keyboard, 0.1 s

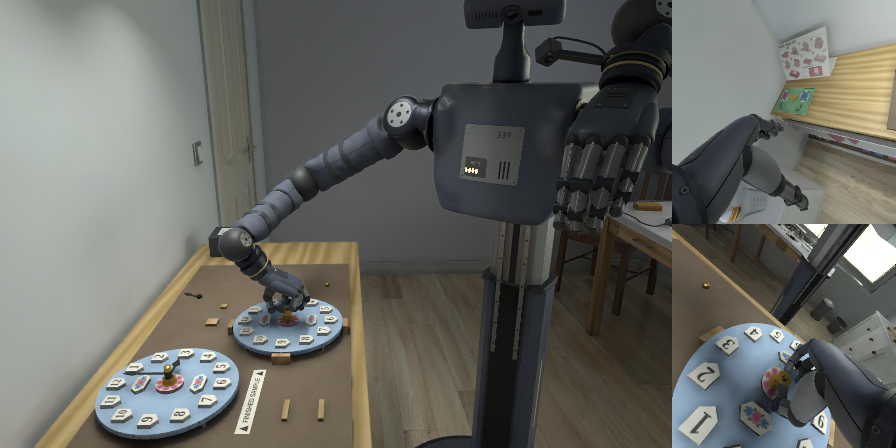R -126 545 1016, -1 100 8, 99 0 14, 9, tips 18 30 106, 18 64 108, 6 45 63, -10 43 56, -22 42 51. L 273 151 514, 0 100 0, 66 0 75, 96, tips 15 12 123, 21 -106 124, 4 -106 125, -12 -107 122, -28 -104 102. Base. Camera 607, -1 30 95, 100 2 0

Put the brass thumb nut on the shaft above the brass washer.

R> f3 x9
